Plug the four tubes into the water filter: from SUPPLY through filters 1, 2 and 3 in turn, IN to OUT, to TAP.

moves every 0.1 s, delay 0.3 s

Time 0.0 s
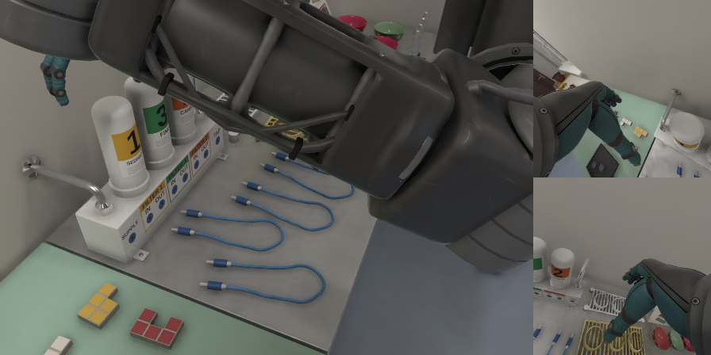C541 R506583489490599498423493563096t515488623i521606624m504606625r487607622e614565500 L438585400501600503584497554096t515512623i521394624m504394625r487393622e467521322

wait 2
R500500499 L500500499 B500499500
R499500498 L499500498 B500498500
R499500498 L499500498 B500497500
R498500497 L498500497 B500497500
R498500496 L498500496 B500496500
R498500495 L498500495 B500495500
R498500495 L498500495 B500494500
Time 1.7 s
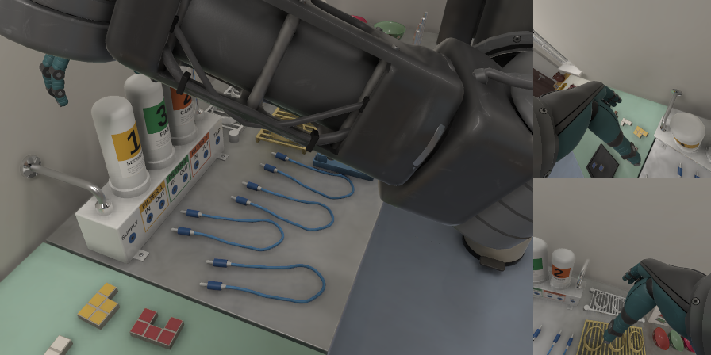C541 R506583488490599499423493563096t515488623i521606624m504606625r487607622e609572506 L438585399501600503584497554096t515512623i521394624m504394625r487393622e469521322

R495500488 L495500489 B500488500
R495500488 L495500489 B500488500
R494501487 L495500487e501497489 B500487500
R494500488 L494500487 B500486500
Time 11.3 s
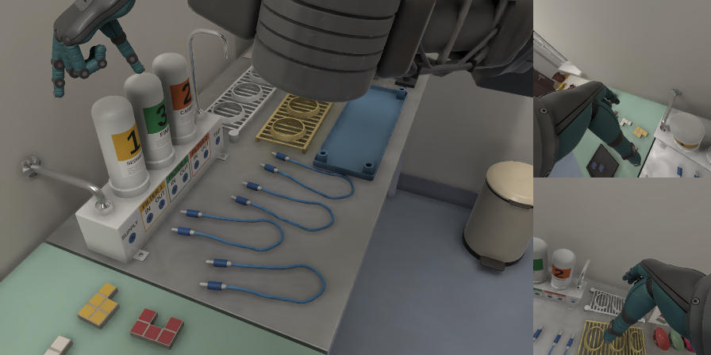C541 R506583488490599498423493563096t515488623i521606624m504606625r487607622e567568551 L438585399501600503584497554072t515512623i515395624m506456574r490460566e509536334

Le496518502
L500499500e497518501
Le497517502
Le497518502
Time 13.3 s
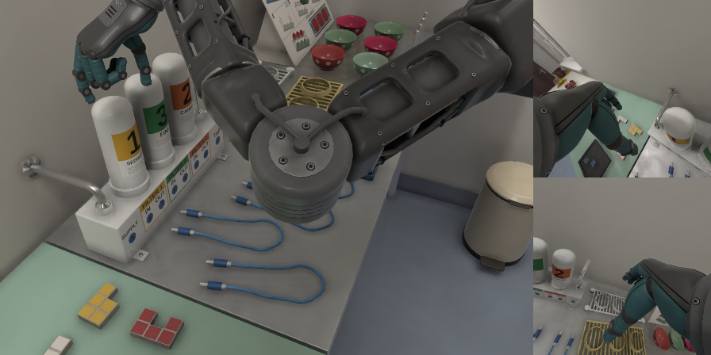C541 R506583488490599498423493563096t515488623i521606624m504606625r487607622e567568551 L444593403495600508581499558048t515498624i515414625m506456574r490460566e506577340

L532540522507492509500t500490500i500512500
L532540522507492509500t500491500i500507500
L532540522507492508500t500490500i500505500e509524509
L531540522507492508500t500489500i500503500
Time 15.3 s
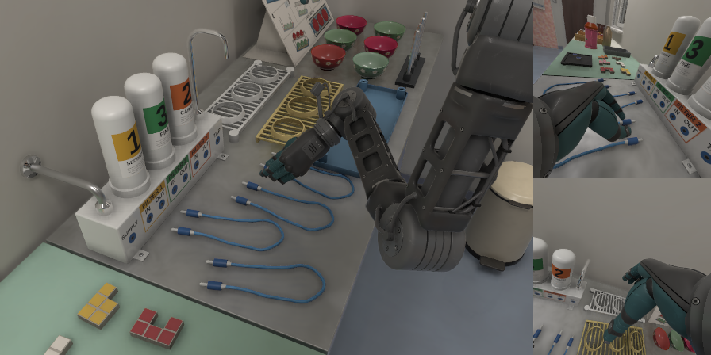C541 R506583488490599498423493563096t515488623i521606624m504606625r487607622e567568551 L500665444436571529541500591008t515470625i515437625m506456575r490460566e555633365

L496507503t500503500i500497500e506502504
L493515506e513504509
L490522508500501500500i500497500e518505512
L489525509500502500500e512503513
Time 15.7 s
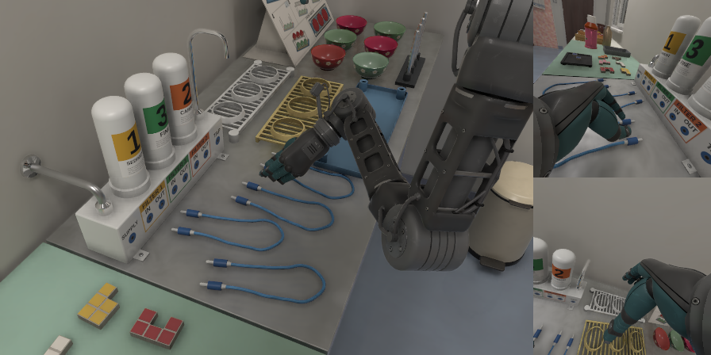C541 R506583488490599498423493563096t515488623i521606624m504606625r487607622e567568551 L500666444436571529541500591008t515470625i515437625m506456575r490460566e557633366

L490525508
L492521506
L495516503
L498511501
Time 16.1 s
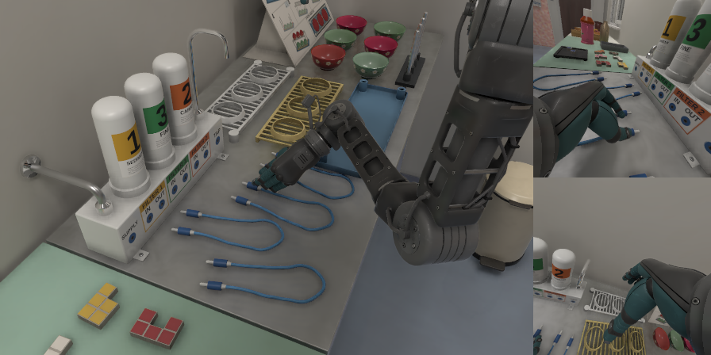C541 R506583488490599498423493563096t515488623i521606624m504606625r487607622e567568551 L496676448436571530542500591012t515473625i515434625m506456575r490460566e563635371

L499505500
hold
hold
L500500500
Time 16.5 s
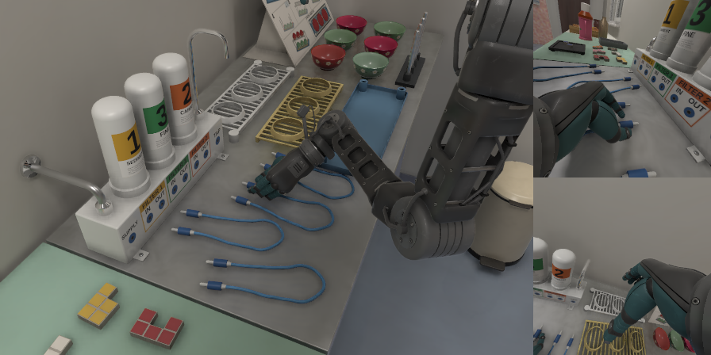C541 R506583488490599498423493563096t515488623i521606624m504606625r487607622e567568551 L494682449436571530543500590012t515473625i515434625m506456575r490460566e562635374

hold
L500502500
L500503500
L500503500
L500503500
L500503500
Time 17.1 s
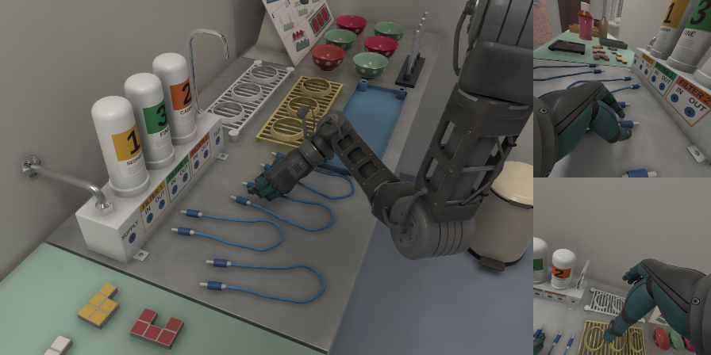C541 R506583488490599498423493563096t515488623i521606624m504606625r487607622e567568551 L494682449436571530543500590012t515473625i515434625m506456575r490460566e562635374

L500500500
Lt498500499
hold
Lt499500500
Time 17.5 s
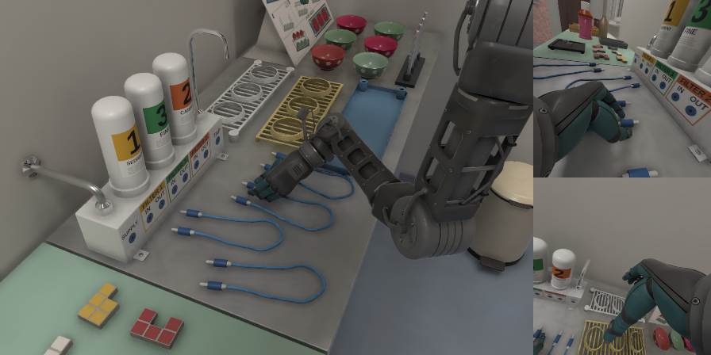C541 R506583488490599498423493563096t515488623i521606624m504606625r487607622e567568551 L494683449436571530543500590012t516473625i515434625m506456575r490460566e563635374

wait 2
L500501500t499498500i499502500
Lt500495500i500504500
Li500505500
L500502500t500495500i501505500
Lt499495500i500505500
L500500500t499495500i501505500
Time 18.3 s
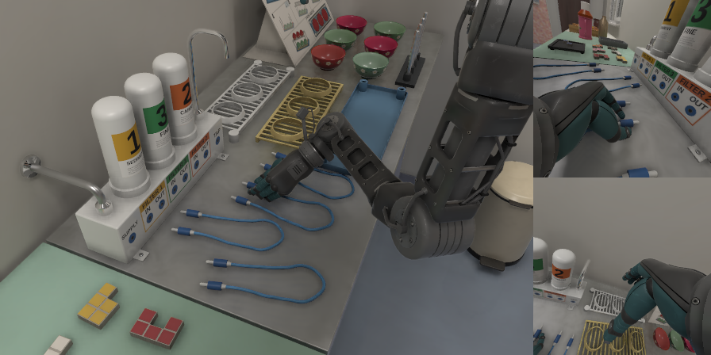C541 R506583488490599498423493563096t515488623i521606624m504606625r487607622e567568551 L493683449436571530543500590008t516470625i515436625m506456574r490460566e563635374

L498493501t499494498i501507498m500500499
L495485504500499500500t501482493i503519492m500500497r500500497
L486478512500498501500t503476490i504523489
L478477520500497500500t502484494i502514494m500500497r500500497
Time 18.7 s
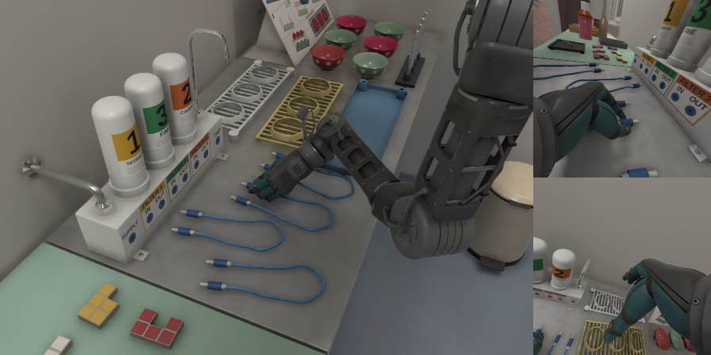C541 R506583488490599498423493563096t515488623i521606624m504606625r487607622e567568551 L493683449436571530543500590004t516467625i516440626m506456574r490460566e563635374

L473483525500497500500t502485495i502513495m500500497r500500497
L471491524500497500500m500500497r500500497e480495530
L475496518t502486495m500500497r500500497
L481497512t502484494i503515494m500500497r500500497
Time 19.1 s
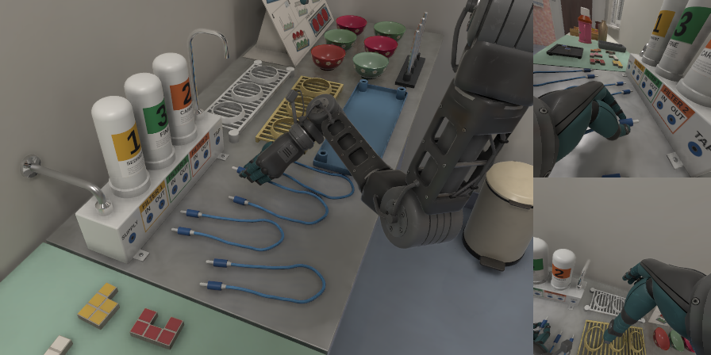C541 R506583488490599498423493563096t515488623i521606624m504606625r487607622e567568551 L486674455435571528540500592002t515466624i516441625m506456571r490460563e560635380

L489499507t501486495i502513495m500500497
L494500504501500500500m500500497r500499497
Lt502486495m500500497
L499500500m500500497
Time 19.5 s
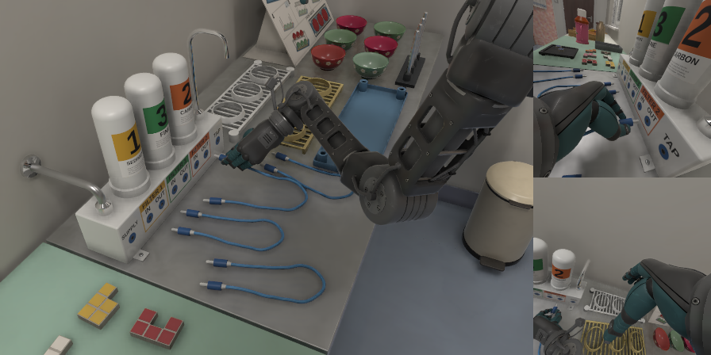C541 R506583488490599498423493563096t515488623i521606624m504606625r487607622e567568551 L477673462434571526538501593002t516466624i516441625m506456567r490460559e553633390

Lm500499498r500499499
hold
hold
L498500501498500497500m500500499r500499499
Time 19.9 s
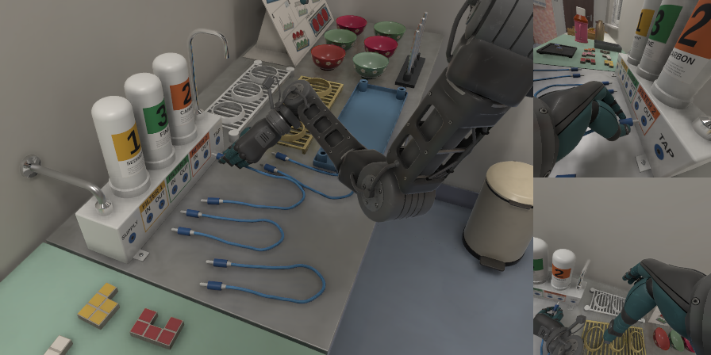C541 R506583488490599498423493563096t515488623i521606624m504606625r487607622e567568551 L475673463434571527538500593003t516466624i516441625m507456564r490459557e552633392

L495500502497501495500
L492499504
L490499505500500499500
L491500504
L493500504
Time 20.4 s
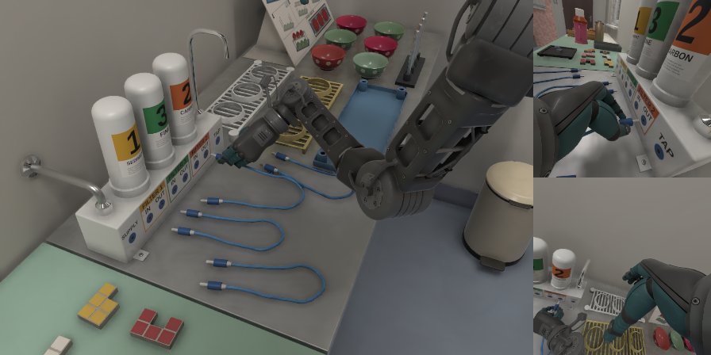C541 R506583488490599498423493563096t515488623i521606624m504606625r487607622e567568551 L475673463437574525538501592003t516466624i516441625m507455563r490457556e551632393

L495500502
L495499502
L495499503500500500500t502483494i503517493
L495499504t503480493i504520492
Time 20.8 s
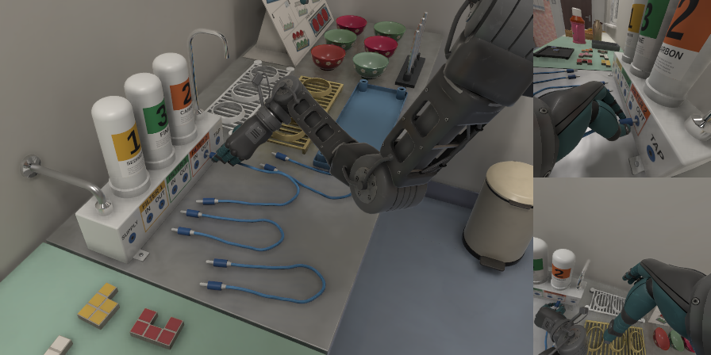C541 R506583488490599498423493563096t515488623i521606624m504606625r487607622e567568551 L471673465438574525538500593003t516466624i516441625m507455562r490457555e549631396

L496500503t503477491i504523490
L497500503t504474489i505526488
Lt504472487i503530485
L496498505t504470486i503531484
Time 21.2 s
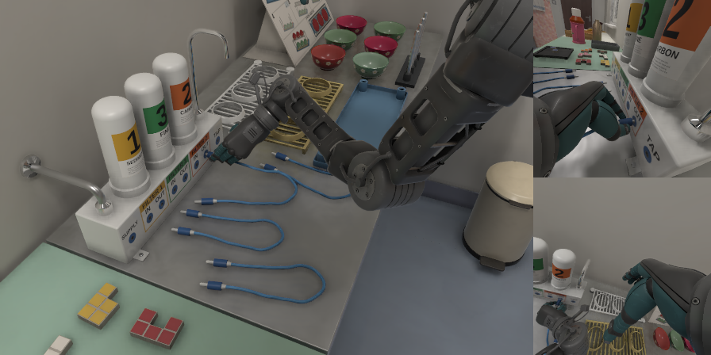C541 R506583488490599498423493563096t515488623i521606624m504606625r487607622e567568551 L470673465438575525538500593002t516465624i516441625m507455562r490457555e548631397

L495498505t505470486
L493497506t505471486
L493497507
hold
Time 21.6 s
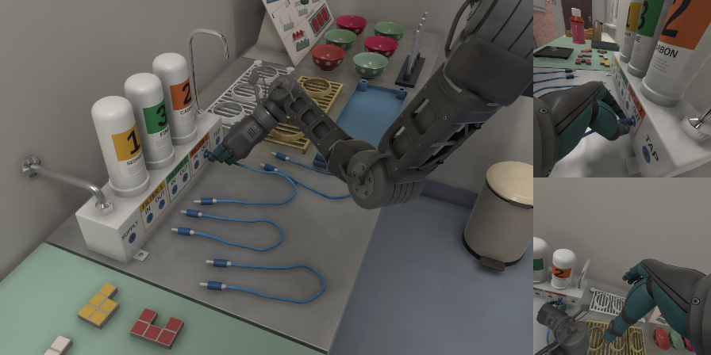C541 R506583488490599498423493563096t515488623i521606624m504606625r487607622e567568551 L469673466438575525537501593001t515464623i516440625m507455562r490457555e548630398

hold
L492497509
L490496511
L490496511t504472486
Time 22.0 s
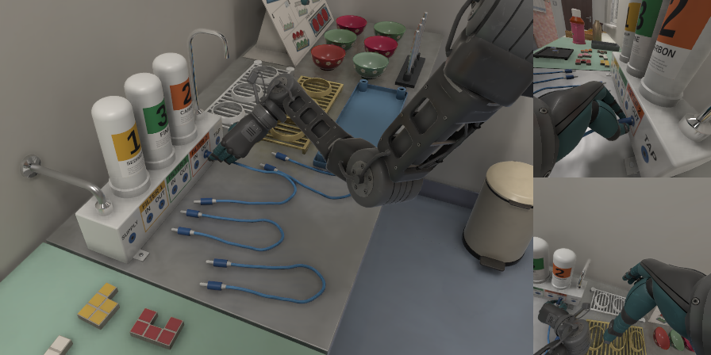C541 R506584488490599498423493563096t515488623i521606624m504606625r487607622e567568551 L469673466438575524537501593001t515464623i516440625m507455562r490457555e547630398

hold
hold
hold
L492497510
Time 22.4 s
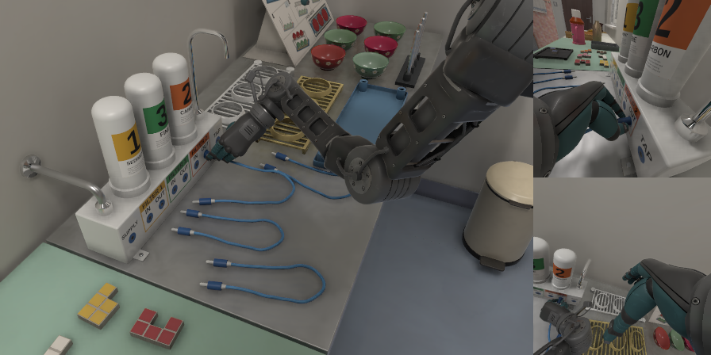C541 R506584487490599498423493563096t515488623i521606624m504606625r487607622e567568551 L468673467438575524537501593000t514462622i515438625m507455562r490457555e547630400

L491497511
hold
L493497509
L496498505
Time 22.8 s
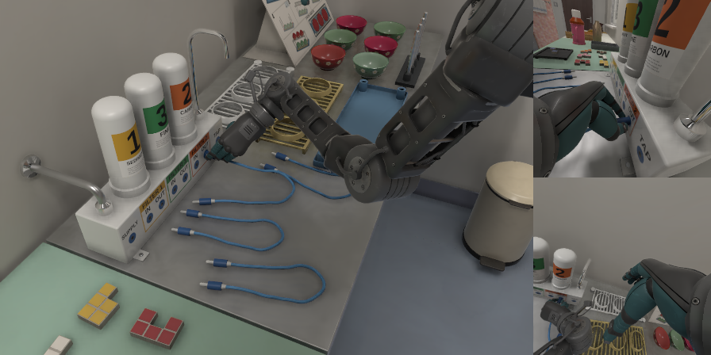C541 R507584487490599498423493563096t515488623i521606624m504606625r487607622e567568551 L468673467438575523537501593000t512461622i515437626m507455562r490457555e546629400

L499499501
L501500499
L502501498
L502501498
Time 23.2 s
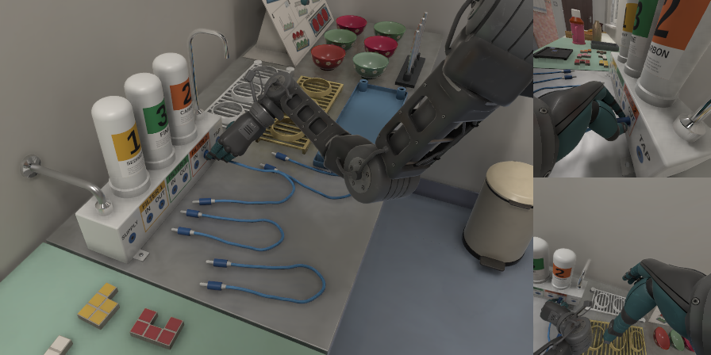C541 R506584488490599498423493563096t515488623i521606624m504606625r487607622e567568551 L468672467438575524537501593000t512461622i515437626m507455562r490457555e547629400

Lt504476489i505530486
Lt504473488i505531486
Lt504472486i506532484
Lt503478491i504525490
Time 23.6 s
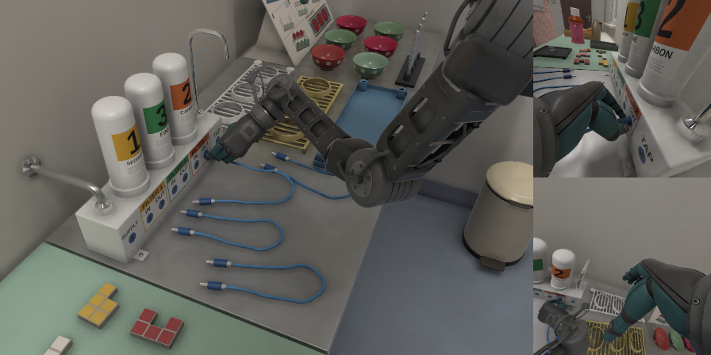C541 R506583488490599498423493563096t515488623i521606624m504606625r487607622e567568551 L468673467438574525538500593001t514462622i516439625m507455562r490457555e548630398

Lt501492497i501508497
Lt501501500i501499500
Lt500503500i500497500
Lt500503500i500496500
L500500500
hold
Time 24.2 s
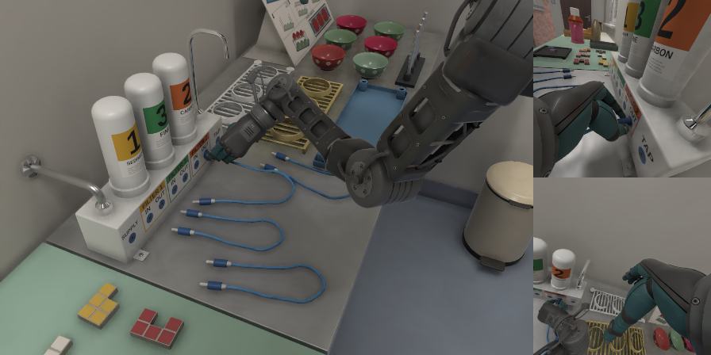C541 R506583488490599498423493563096t515488623i521606624m504606625r487607622e567568551 L468673466438574525538500593003t514464623i516437626m507455562r490457555e548630398

Lt500503501i500501500m500501505r500502504
L501499499t501504501i500501500m500501506r500503506
L504492497t501504501m500500507r500502508e499501494
L508484492500499500500m500500506e501502489
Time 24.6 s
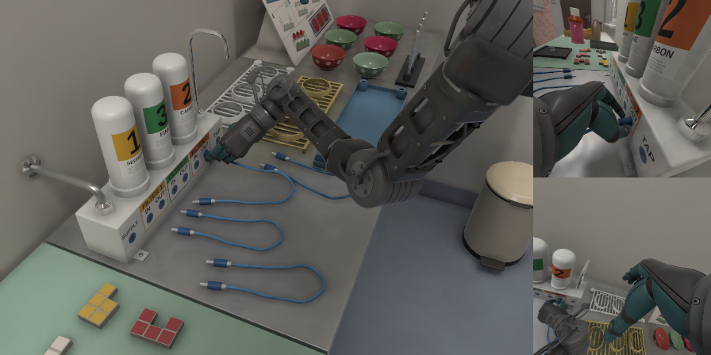C541 R506583488490599498423493563096t515488623i521606624m504606625r487607622e567568551 L468673466438574525538500593007t514467623i516434626m507455562r490457555e548630398

L510481478500497501500i499500500m500500505r500500504e505505480
L510484464500494501500m500501504
L508490454501493502500m499500502r500500502
L505496450501493502500m499500502
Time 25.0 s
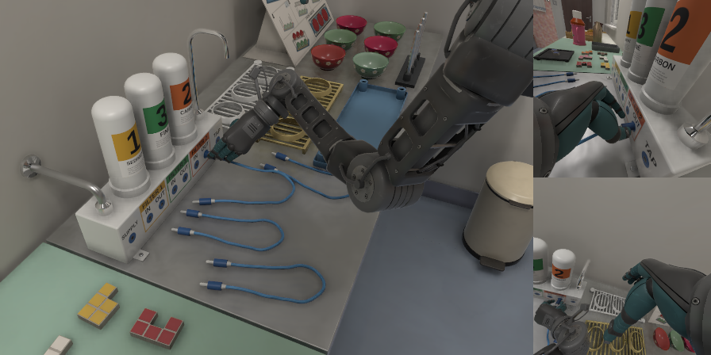C541 R506583488490599498423493563096t515488623i521606624m504606625r487607622e567568551 L470668464438574525537500593010t515471624i516435626m507456571r490460564e548631396

L503502450500493502500e510502463
L503505452500493502500e515502469
L503506459500494502500e522503479
L503508467500495501500
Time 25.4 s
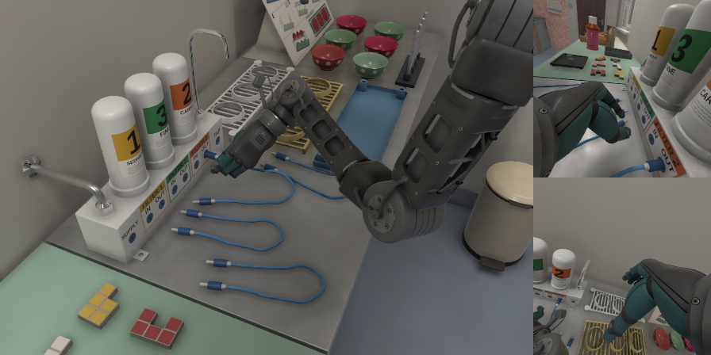C541 R506583488490599498423493563096t515488623i521606624m504606625r487607622e567568551 L473664443434573519527500596010t515471624i515434626m506457574r490460566e553634381

L502507477500496501500
L500505485500497501500
L499503493
hold
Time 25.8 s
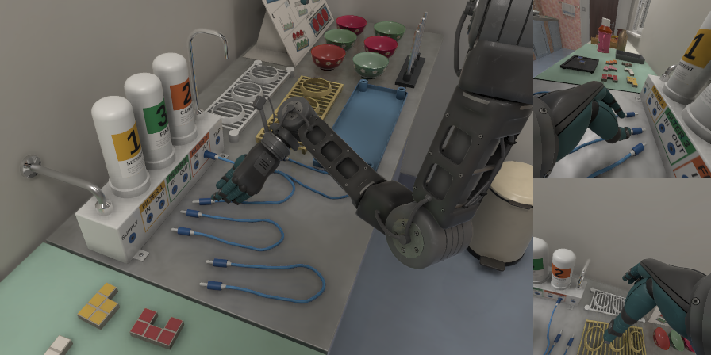C541 R506583488490599498423493563096t515488623i521606624m504606625r487607622e567568551 L475667427431571514520500598010t515471624i515434626m506457574r490460566e560634370

hold
hold
hold
L493506503500501500500
L485513505
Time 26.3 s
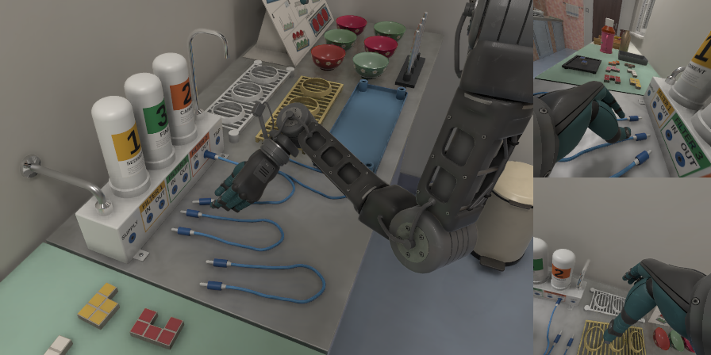C541 R506583488490599498423493563096t515488623i521606624m504606625r487607622e567568551 L474668424430571512518500598010t515471624i515434626m506457574r490460566e561634368

L479518507500502500500
L477520507
L480521505
L486521504501501500500
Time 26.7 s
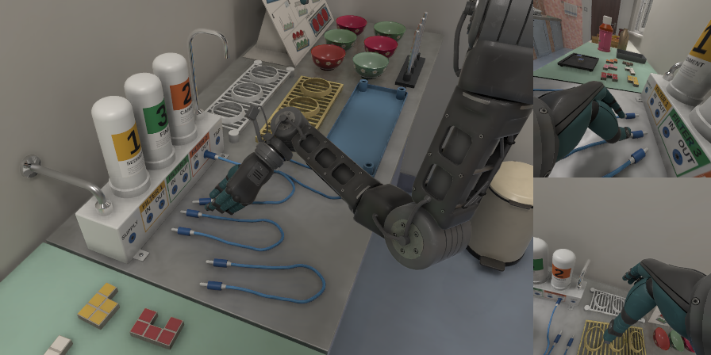C541 R506583488490599498423493563096t515488623i521606624m504606625r487607622e567568551 L470672425430571513519500598010t515471624i515434626m506457574r490460566e560634370

L493517503
L497512501500500500500
L499506500
hold
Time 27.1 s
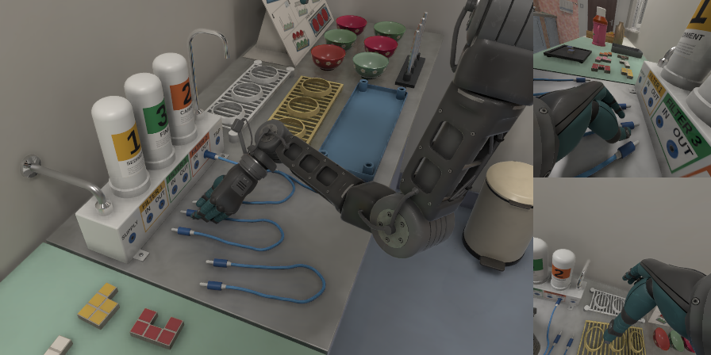C541 R506583488490599499423493563096t515488623i521606624m504606625r487607622e567568551 L463681428431570515521500598010t515471624i515434626m506457574r490460566e555634375

hold
L500501500t500496501i501506500
hold
L500502500t500496500i501506500
Lt499494500i500506500
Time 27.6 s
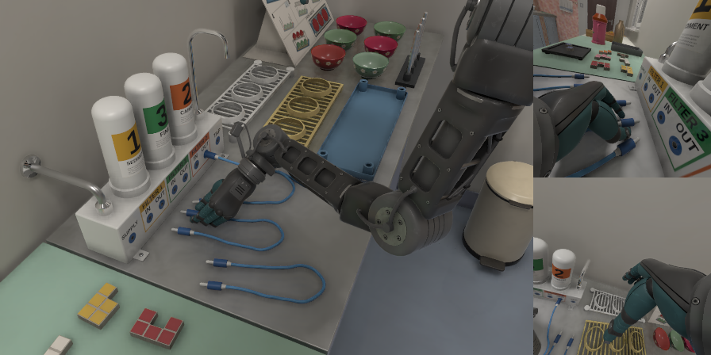C541 R506583488490599498423493563096t515488623i521606624m504606625r487607622e567568551 L462683428431570514520500598010t515471624i515435626m506457574r490460566e555634376

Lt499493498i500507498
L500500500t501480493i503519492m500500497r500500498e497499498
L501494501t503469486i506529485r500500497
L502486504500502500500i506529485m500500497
